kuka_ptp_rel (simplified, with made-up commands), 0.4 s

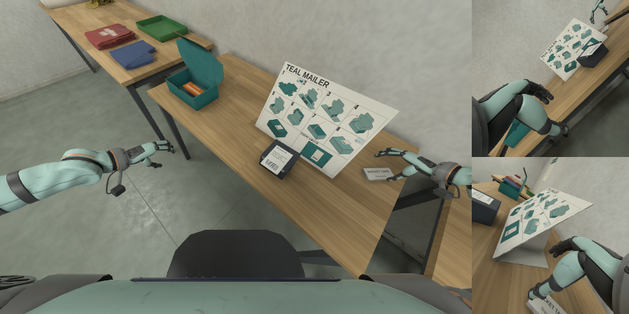R joints -30 97 -3 94 -4 28 85, 381 -515 119, 21 27 -94, 94 19 27, 74, tips 13 -4 105, 18 83 105, 4 83 105. L joints 11 86 -30 130 66 -15 12, 398 235 151, 28 -28 -92, -64 65 -40, 51, tips 13 -7 105, 18 -71 106, 4 -71 105. Torso joints 263. Base. Head 0 52. Camera 119 -1 596, 53 0 -84, 0 -100 0

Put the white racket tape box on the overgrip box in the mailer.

R: PTP_REL {A1 32.40, A2 -4.41, A3 -29.81, A4 -19.32, A5 -18.25, A6 11.18, A7 14.29}
L: PTP_REL {A1 -0.04, A2 0.06, A3 0.06, A4 0.04, A5 -0.01, A6 0.03, A7 0.03}
